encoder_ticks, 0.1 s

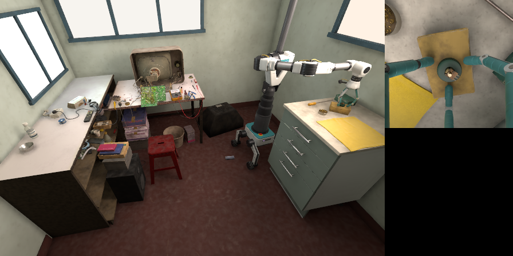R joints 102 -17 -93 71 100 -88 -3, 510 295 957, 0 0 -100, 0 100 0, 59, tips 0 -36 199, 32 17 199, -31 18 199. Torso joints 317. Base. Camera 1373 -1194 1743, -76 21 -62, 29 96 -3
3213,1851,992,2850,3183,1050,2019,59,0,-36,199,32,17,199,-31,18,199,317,0,0,2048

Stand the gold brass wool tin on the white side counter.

3215,1851,994,2850,3184,1048,2018,61,0,-38,200,33,18,199,-32,19,199,317,0,0,2048
